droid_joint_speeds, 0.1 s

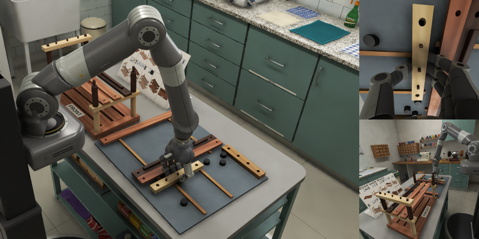R joints 34 49 6 114 -15 20 -112, 478 -212 42, 1 3 -100, 5 100 3, 30, tips 0 -28 175, 30 26 178, 0 26 178, -30 26 178. Torso joints 873. Base. Camera -329 -988 1131, 57 57 -59, 74 -67 8

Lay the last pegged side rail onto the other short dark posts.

[0.00, -0.21, 0.04, 0.10, -0.02, 0.13, -0.01, 0.90, 0.000, 0.012, 0.005, 0.000, 0.000, 0.000, 0.000, 0.000, 0.000, 0.000, 0.000, 0.000, 0.000, 0.000, 0.000, 0.00]
